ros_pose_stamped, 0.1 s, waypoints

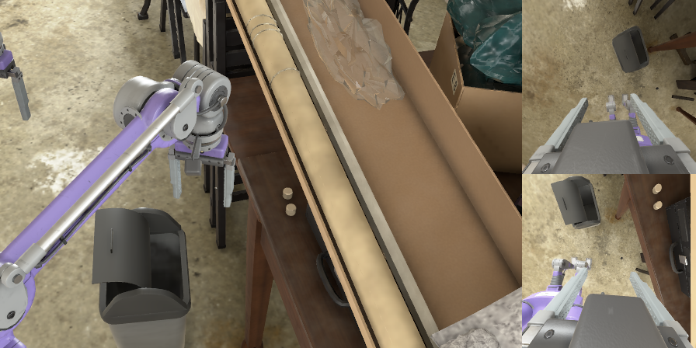R 367 -353 1032, 0 0 -100, 0 -100 0, 80. L 505 89 1025, 0 0 -100, 0 -100 0, 80. Camera -350 -542 1855, 69 8 -72, 18 -98 6
right_pose: {position: {x: 0.3675, y: -0.3529, z: 1.0321}, orientation: {x: 1.000, y: 0.000, z: 0.000, w: 0.001}}
right_gripper: {position: 0.0800}
left_pose: {position: {x: 0.5049, y: 0.0888, z: 1.0250}, orientation: {x: 1.000, y: 0.000, z: 0.000, w: 0.000}}
left_gripper: {position: 0.0800}

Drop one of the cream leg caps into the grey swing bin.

right_gripper: {position: 0.0400}
